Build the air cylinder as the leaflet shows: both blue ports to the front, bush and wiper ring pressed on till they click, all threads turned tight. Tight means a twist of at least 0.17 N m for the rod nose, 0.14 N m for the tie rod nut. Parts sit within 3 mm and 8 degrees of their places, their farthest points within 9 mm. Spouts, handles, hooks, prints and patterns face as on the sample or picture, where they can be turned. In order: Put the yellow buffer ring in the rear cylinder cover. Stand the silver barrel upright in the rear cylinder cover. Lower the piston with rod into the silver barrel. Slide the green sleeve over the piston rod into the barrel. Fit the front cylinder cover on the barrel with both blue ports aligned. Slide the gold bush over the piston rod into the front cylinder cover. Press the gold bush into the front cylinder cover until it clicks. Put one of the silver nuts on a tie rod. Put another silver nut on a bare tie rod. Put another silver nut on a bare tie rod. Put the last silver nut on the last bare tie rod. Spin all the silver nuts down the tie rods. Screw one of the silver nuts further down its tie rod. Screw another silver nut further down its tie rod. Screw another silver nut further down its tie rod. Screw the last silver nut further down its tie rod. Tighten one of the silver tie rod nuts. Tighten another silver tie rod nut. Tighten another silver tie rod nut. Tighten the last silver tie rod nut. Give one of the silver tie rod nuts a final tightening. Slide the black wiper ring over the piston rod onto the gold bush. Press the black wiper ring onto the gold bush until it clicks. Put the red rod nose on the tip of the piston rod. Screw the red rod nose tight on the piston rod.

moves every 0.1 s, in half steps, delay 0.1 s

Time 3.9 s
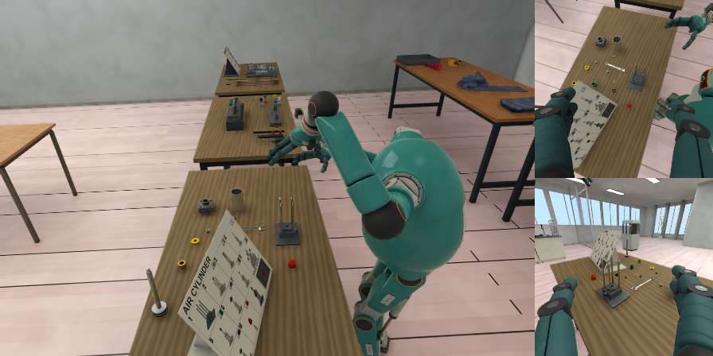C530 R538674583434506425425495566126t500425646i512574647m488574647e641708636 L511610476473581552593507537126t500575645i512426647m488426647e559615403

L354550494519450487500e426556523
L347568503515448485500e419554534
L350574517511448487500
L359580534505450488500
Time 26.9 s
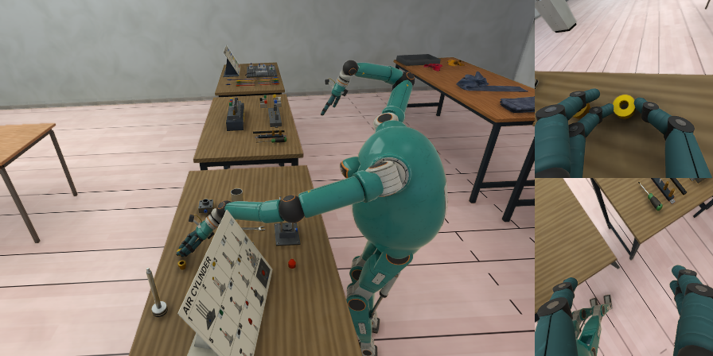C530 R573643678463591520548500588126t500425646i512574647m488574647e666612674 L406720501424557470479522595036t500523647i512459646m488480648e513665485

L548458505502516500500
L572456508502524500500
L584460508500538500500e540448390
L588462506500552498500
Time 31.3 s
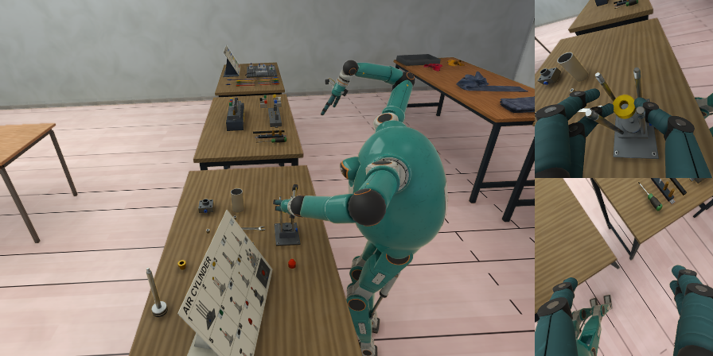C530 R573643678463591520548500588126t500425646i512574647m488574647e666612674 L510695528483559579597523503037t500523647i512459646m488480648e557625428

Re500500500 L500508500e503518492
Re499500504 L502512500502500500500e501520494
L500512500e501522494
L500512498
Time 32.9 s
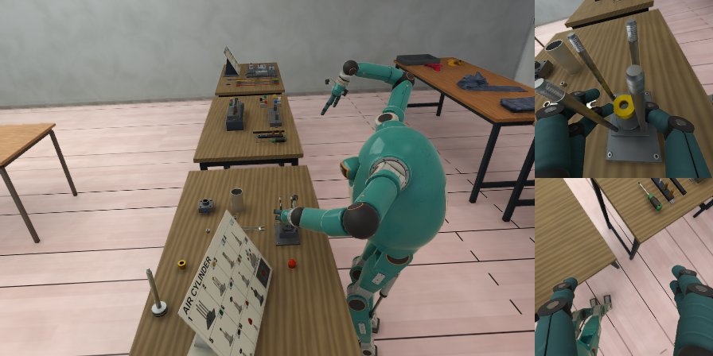C530 R573643678463590520548500588126t500425646i512574647m488574647e666612674 L510706528483558579597523504037t500523647i512459646m488480648e554635426

L500522498
L500520500
L502522500
hold
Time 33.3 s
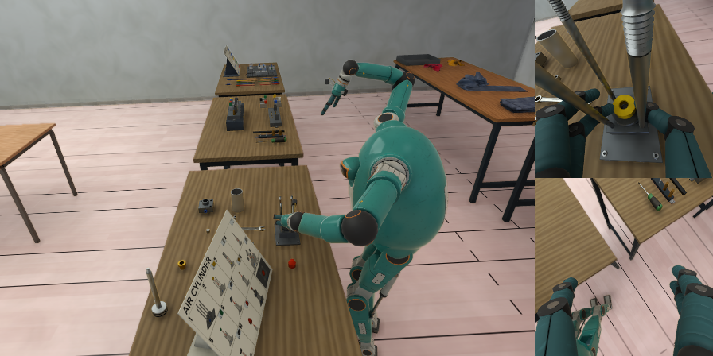C530 R573643678463591520548500588126t500425646i512574647m488574647e666612674 L510711527484559579598521504037t500523647i512459646m488480648e553640426

hold
hold
Lt500496499m500508498
L500498498t500501500m500501500e505504497
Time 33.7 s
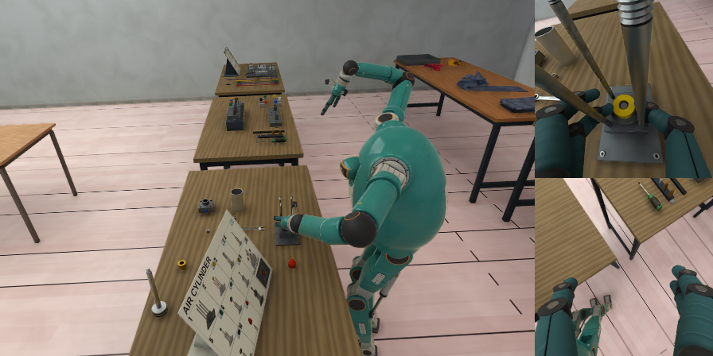C530 R573643678463591520548500588126t500425646i512574647m488574647e666612674 L510713527484559579598521504037t500523647i512459646m488480648e553641426

Lt500502500i500498500m500499500e507506495
L500500500t500503500i500497500m500498500
Lt500504500i500495500m500497500
L500498500t500511499i500492500m500489499
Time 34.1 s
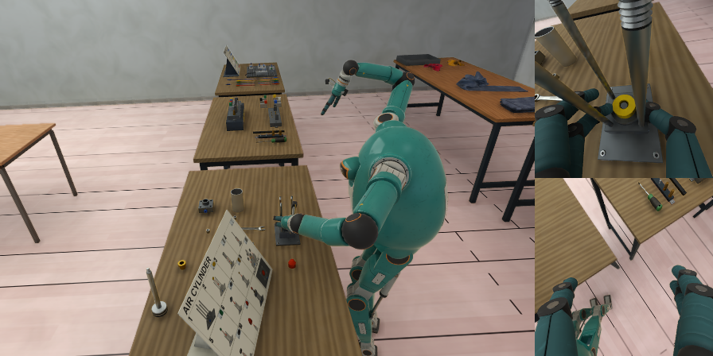C530 R573643678463590520548500588126t500425646i512574647m488574647e666612674 L510713527484559579598521504041t500526647i512457647m488477648e554642426

L500484500t500515499i500488500m500482498
L500466500t500512499i500492500m500485498e508480497
L498442500t500506499i500498500m500491499e516462498
L498420498i500503500m500497500
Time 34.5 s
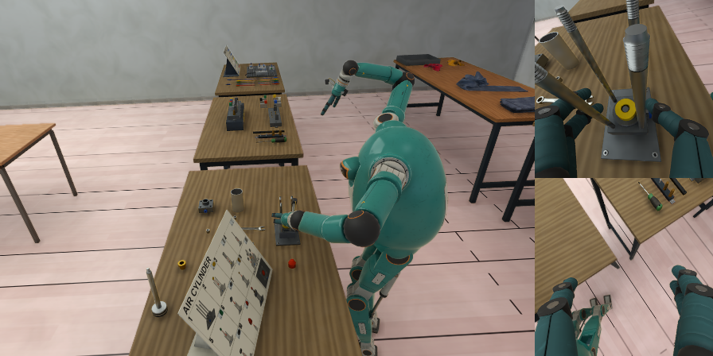C530 R573643678463591520548500588126t500425646i512574647m488574647e666612674 L510708527484559579598521504068t500540646i512447647m488462647e555639425

L500404500i500505500
L500402500i500507500
L500398500i500507500m500501500
L500406500500500500500i500507500
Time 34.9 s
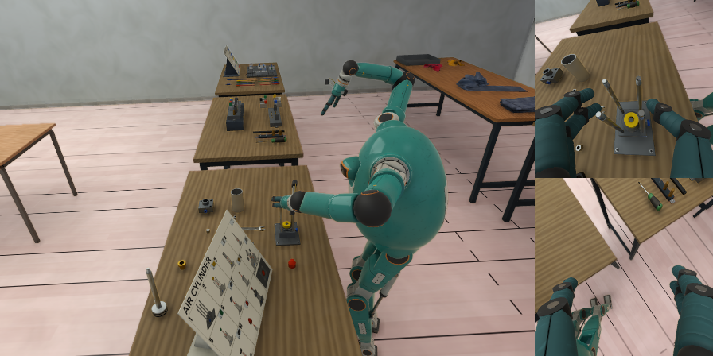C530 R573643678463591520548500588126t500425646i512574647m488574647e666612675 L510686527484559579598521504067t500540645i512453647m488460647e560624426

L500424502498496498500i500507500
L495446505496494497500
L484472516494494497500
L472492526496496497500e459560490
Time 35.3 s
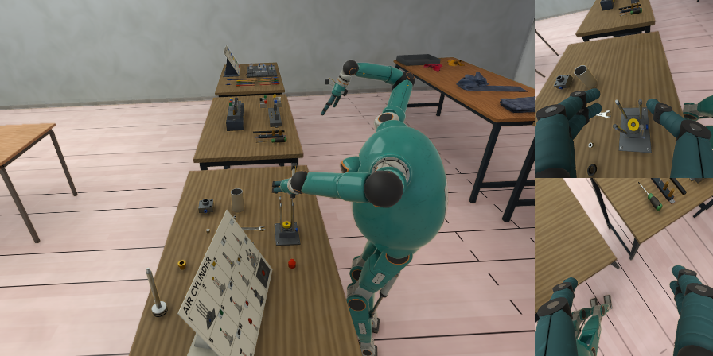C530 R573643678463591520548500588126t500425646i512574647m488574647e666612675 L510671528482561577598520506063t500540645i512460647m488461647e566611429

L468502528496494497500e444614480
L464506525495488495500e437622489
L465506521493484495500e445598506
L470508526493486495500e443576520
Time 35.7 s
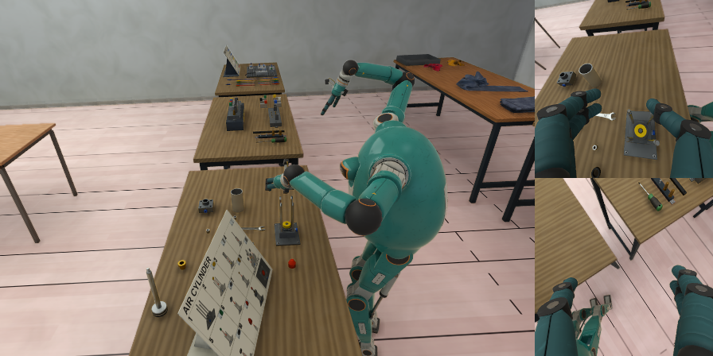C530 R573643678462590521548500588126t500425646i512574647m488574647e666612674 L503672533480565574598517511063t500540645i512461647m488461647e555631427

L472510526493486493500e448560525
L459510537491482493500
L440530554486476486500
L428530567484474486500
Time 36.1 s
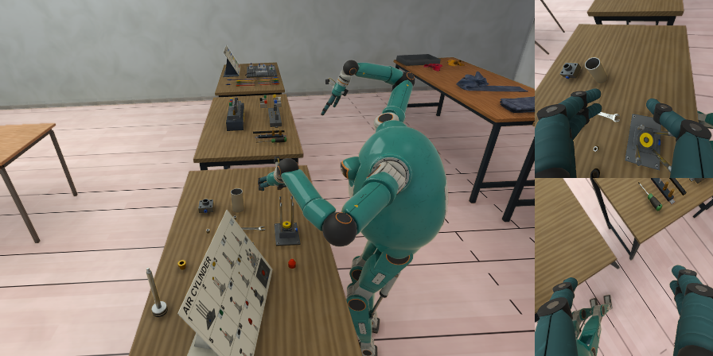C530 R573643678463591520548500588126t500425646i512574647m488574647e666612674 L495675540476571566597512522063t500540645i512461647m488461647e542646433

L426530570486474488500
L428532571486474488500
L428532567486474488500
L426534564488476488500
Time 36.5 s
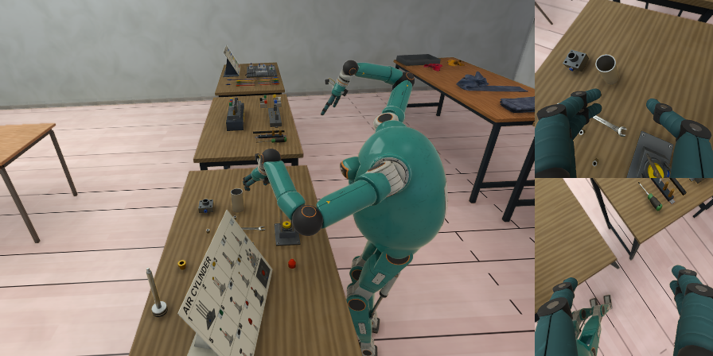C530 R573643678463591520548500588126t500425646i512574647m488574647e666612674 L478682555473581553592505539063t500540645i512461647m488461647e523654455

L426534566488476488500
L428532565488478488500
L431530561488478488500
L445526547489482490500
